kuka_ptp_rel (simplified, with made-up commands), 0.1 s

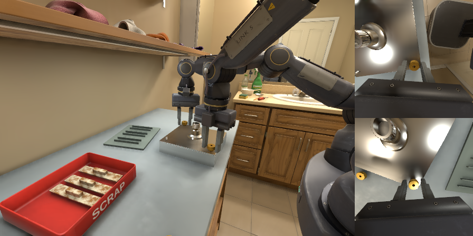R joints -27 73 5 34 -22 84 -102, 609 73 61, 0 0 -100, 70 71 0, 34. L joints -33 24 -29 112 -11 49 106, 411 181 62, 0 -1 -100, -100 -4 0, 34. Torso joints 461. Base. Camera 185 593 301, 63 -71 -31, -74 -68 3

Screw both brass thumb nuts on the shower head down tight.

R: PTP_REL {A1 0.41, A2 0.10, A3 1.61, A4 -0.14, A5 -1.54, A6 0.33, A7 -12.35}
R: GRIP(19.1)
L: PTP_REL {A1 -2.43, A2 0.64, A3 -3.07, A4 0.03, A5 1.84, A6 -0.15, A7 11.18}
L: GRIP(19.4)
